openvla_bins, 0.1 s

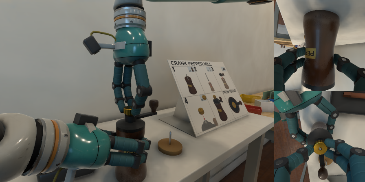R -12 32 270, 1 98 17, -51 -15 85, 18, tips 0 -18 145, 12 18 146, -12 16 146. L -17 109 280, 57 28 77, -78 -10 62, 46, tips 0 32 145, 12 -31 146, -12 -33 146. Base. Camera 230, 0 -99 -17

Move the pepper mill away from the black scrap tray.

128 128 128 129 173 137 6 128 129 128 128 127 128 128 127 128 128 128 128 128 128 128 63 128 128 128 128 128 128 128 128 128 128 128 128
